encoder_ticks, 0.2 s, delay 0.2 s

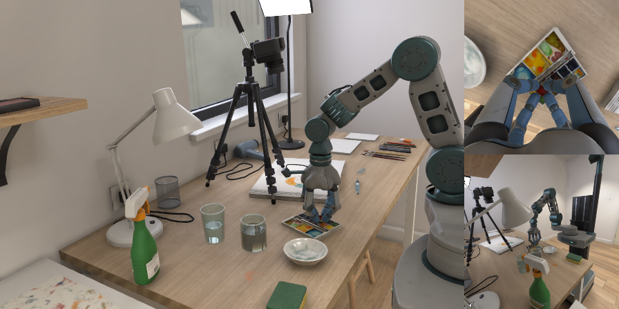R joints 73 -76 14 122 0 44 110, 431 -140 45, 0 1 -100, -28 -96 0, 19, tips 0 -19 157, 18 0 156, 0 19 157, -18 0 157. Torso joints 470. Camera 36 843 578, 55 -78 -30, -83 -56 -7
2881,1181,2208,3434,2043,2551,3295,19,0,-19,157,18,0,156,0,19,157,-18,0,157,470

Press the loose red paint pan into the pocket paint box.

2873,1206,2239,3414,2051,2534,3307,17,0,-19,157,19,0,156,0,18,156,-19,0,156,470
